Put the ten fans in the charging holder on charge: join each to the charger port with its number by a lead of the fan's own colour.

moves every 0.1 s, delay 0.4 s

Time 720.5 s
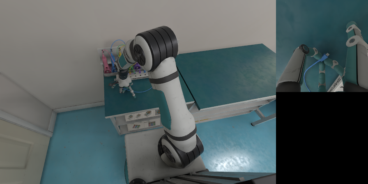C556 R478685380500600500543501590011t500486633i597469641m508511633r492512633l402468641e515550318 E490556

hold
R502493499t500505497m498496497r502496497l499500499
R504486500t500507494m496494495r504494495
R507480501t500508494r504493495l501500500
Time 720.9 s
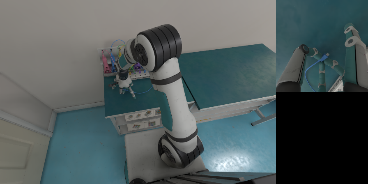C556 R478683378500600499543501590011t500486633i594470643m508511633r492512633l404469642e516548316 E490556

R509477501i499500500m496493495l503501501
R510478501t500508494l504501502
R510481501i498501501m496493494l504501502
R507488500i497501501l504501502
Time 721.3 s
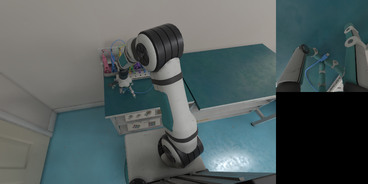C556 R479680378500600499543501590011t500487633i593470643m507511633r492512632l404469642e517547315 E490556

hold
hold
R501499500
hold
